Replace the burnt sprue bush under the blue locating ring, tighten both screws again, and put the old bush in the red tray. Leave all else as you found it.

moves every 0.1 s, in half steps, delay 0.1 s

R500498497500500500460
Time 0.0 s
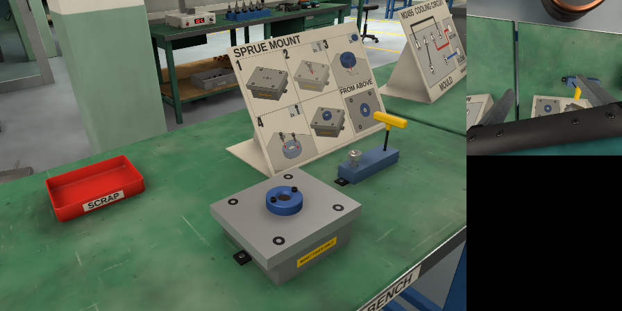C529 R626542425500600500440500420110

R492504496500500500460
R476512495500500500460
R452528496500504500461
R426544496500508500500
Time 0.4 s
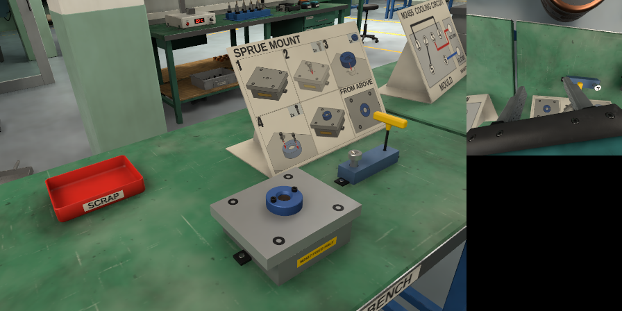C529 R623544425500600500439500421046

R406558496500516500500
R397564495500520500500
R391566495501524502500
R390568495501526501500
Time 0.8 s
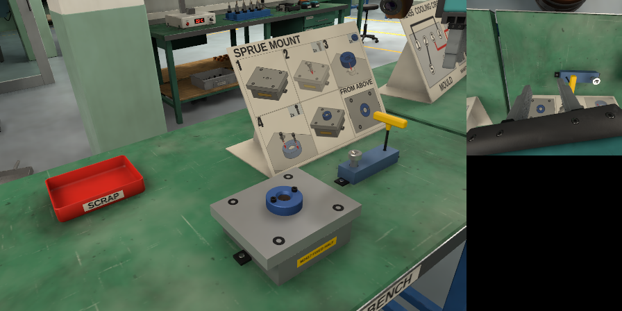C529 R606555424501600500431500427046

R397566494501524501500
R405560495501520501500
R423548496
R443534496500506500500
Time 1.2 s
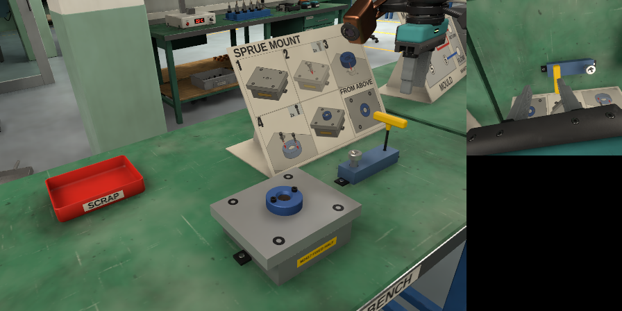C529 R591565424501600500423500436046

R465520495
hold
R495500496
hold
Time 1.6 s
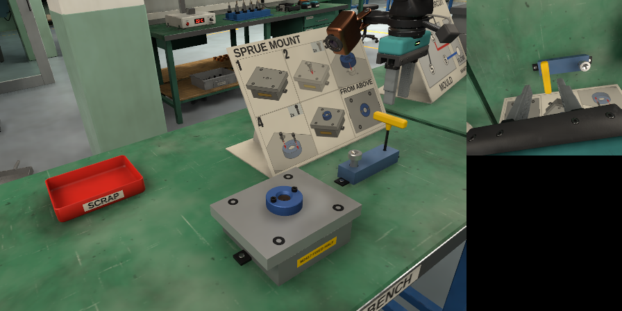C529 R585569424501600500422501437046

hold
hold
R500498497
hold
R499496494
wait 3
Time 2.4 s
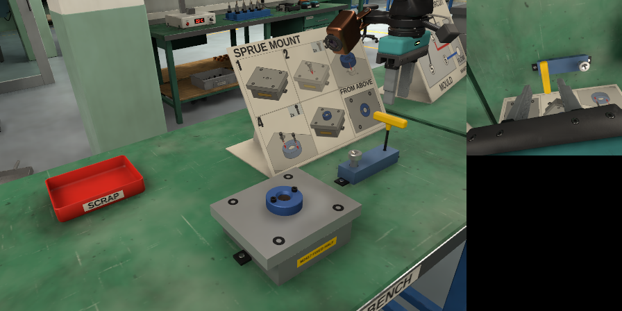C529 R585569424501600500422500437046

R500500497502502501500
R500514497502506501500
R498530499500510500500
R496550499500512500500
R494562501500514500500
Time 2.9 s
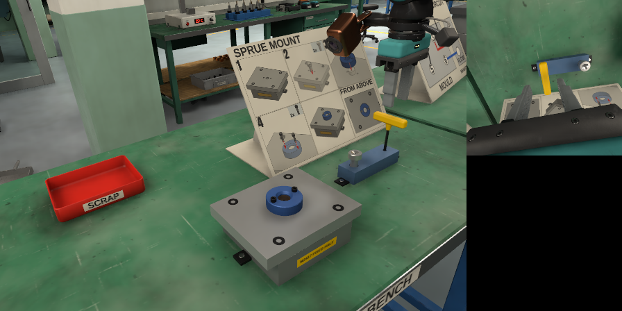C529 R585572424500600500420500440046

R496566499
R498562499
R499550497502502501500
R499536497
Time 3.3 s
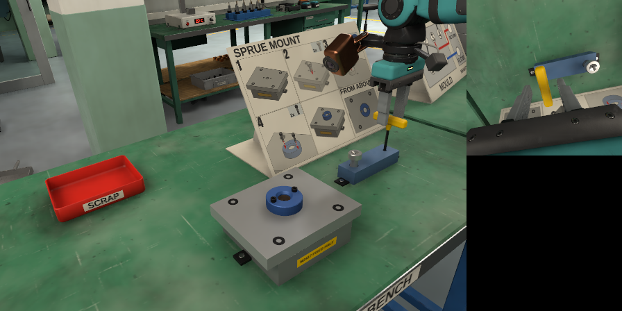C529 R584583424500600500417500444046

R499522497
hold
R501504498500500500500
hold
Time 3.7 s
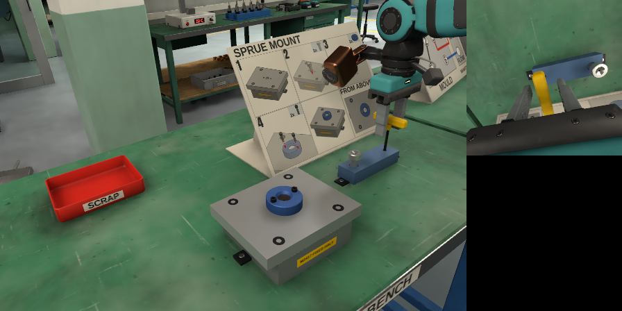C529 R584587424500600500417500445046

R501498498500500500460
R499496497500500500460
R499496497500500500461
hold
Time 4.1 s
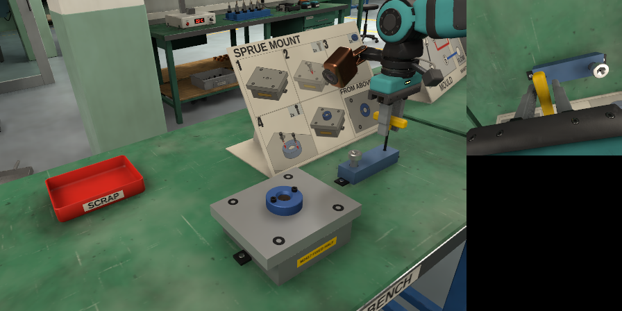C529 R584587424500600500417500445018

hold
hold
R499478497
R499456497500502500500
R499428497500512500500
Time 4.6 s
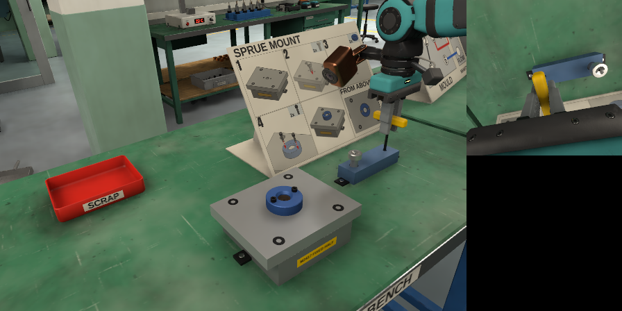C529 R584585424500600500417500445015

R501408496500524500500
R497388493500546500500
R488380484500564500500
R460402460500578500500
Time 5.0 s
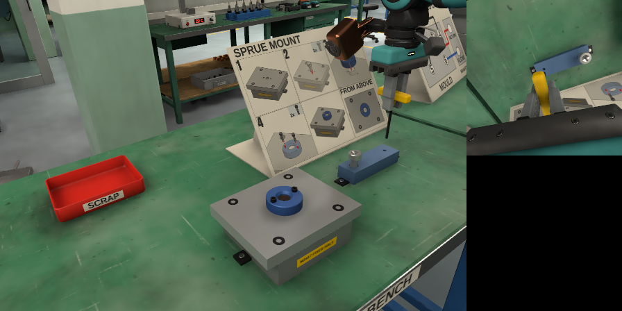C529 R583568423500600500406500465015

R431438434500584500500
R409470414500590500500
R401486407500596500500
R400494404500600500500
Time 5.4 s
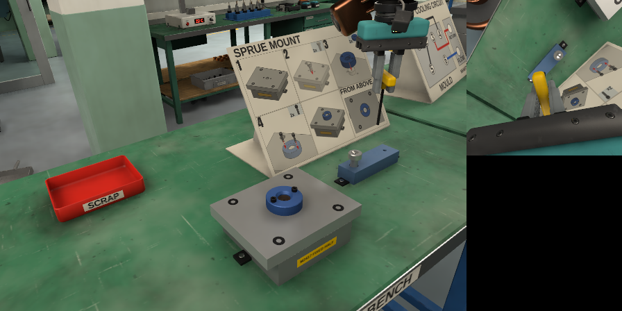C529 R570560411500600500401500517015

R397498403500602500500
R398498405500604500500
R397498404499602503500
R399498404498598501500
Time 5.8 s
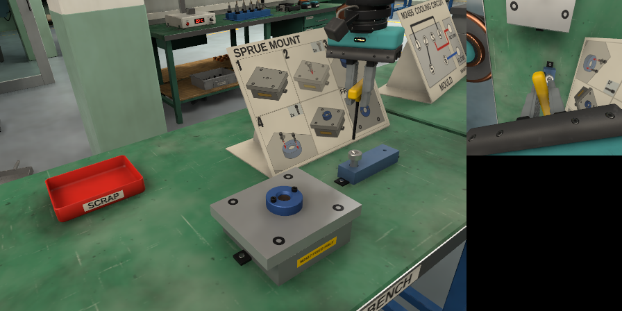C529 R552560395500600501429500570015

R399498406499594501500
R400498407499584502500
R402500409499574502500
R416506422499556502500
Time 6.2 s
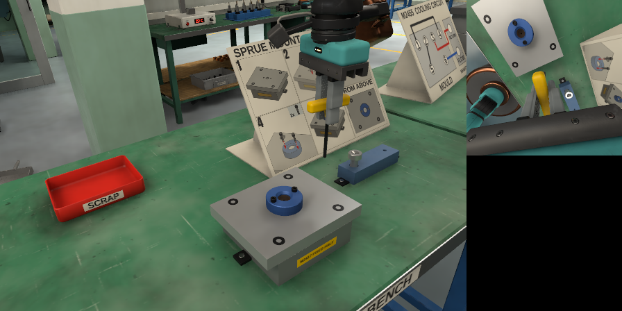C529 R535560380500600501473499596015

R431512436498540501500
R450516453498526502500
R466516467498518500500
R482512480
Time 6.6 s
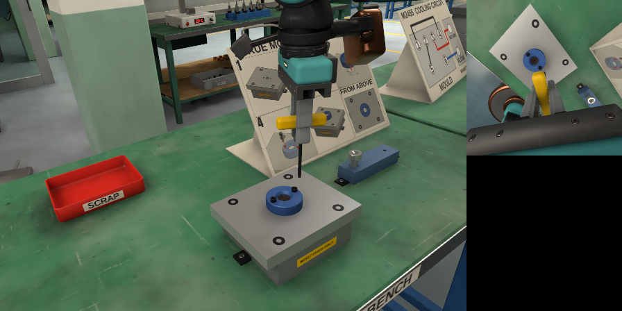C529 R526562371500600500491500600015

R493506491500504500500
hold
hold
hold
hold
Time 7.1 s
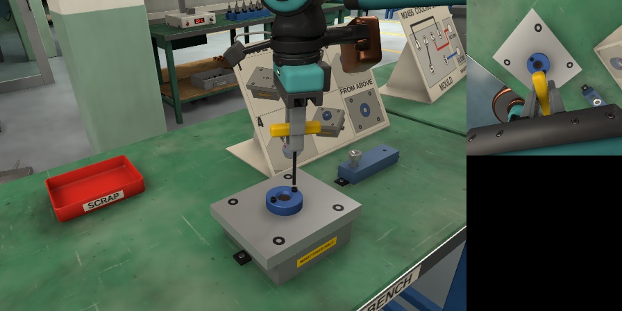C529 R524564369500600500494500600015

hold
R504496502
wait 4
R502502498
R502506498
